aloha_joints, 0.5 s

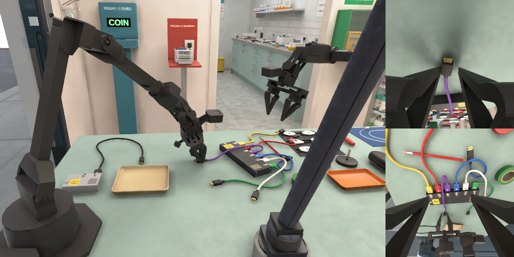R joints 35 31 63 21 82 -80, 444 -116 146, -14 33 -93, -92 -39 0, 66. L joints 42 20 108 19 32 -51, 385 129 16, 15 -37 -92, 97 22 7, 27. Camera -354 178 426, 92 -2 -38, -2 -100 1
[0.734, 0.357, 1.881, 0.339, 0.557, -0.886, 0.40, 0.609, 0.533, 1.103, 0.361, 1.438, -1.395, 0.99]

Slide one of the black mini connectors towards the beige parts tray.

[0.718, 0.302, 1.880, 0.321, 0.615, -0.868, 0.77, 0.608, 0.533, 1.104, 0.361, 1.438, -1.395, 0.99]
